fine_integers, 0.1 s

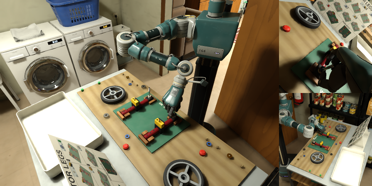R 466 -46 67, 0 0 -100, 99 -17 0, 12, tips 20 28 107, 19 64 108, 6 45 63, -10 43 56, -22 42 51. Base. Camera 1060 118 703, -67 -39 -64, -47 88 -5
46587,-4572,6658,24029,20229,59,1165,1955,2759,10688,1907,6368,10829,647,4480,6300,-1006,4287,5598,-2173,4154,5125,0,0,0

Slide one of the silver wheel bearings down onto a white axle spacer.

46715,-4778,10216,23892,20293,-5,2379,1655,1759,10688,1707,7468,10729,647,4380,7000,-1006,4187,5998,-2073,3854,5425,-3,-5,0
